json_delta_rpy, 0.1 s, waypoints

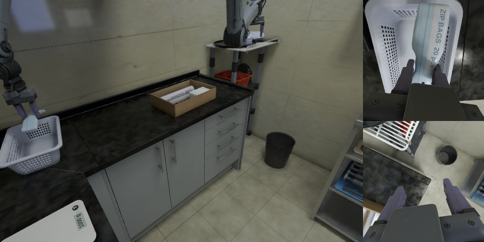R 499 -489 1164, 31 -14 -94, -23 -97 7, 76. L -118 631 969, 4 4 -100, 40 -92 -2, 37. Base. Camera -832 -62 1338, 86 4 -51, 2 -100 -6

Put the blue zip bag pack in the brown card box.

{"right": {"position": {"x": 29.1, "y": 2.5, "z": 0.4}, "rotation": {"roll": 1.2, "pitch": -0.2, "yaw": 1.4}}, "left": {"position": {"x": 27.2, "y": -8.6, "z": 0.4}, "rotation": {"roll": 1.0, "pitch": -0.6, "yaw": -4.5}, "grip": 0.38}, "base": {"forward": -0.1, "left": 0.2, "turn_left": 0.0}}
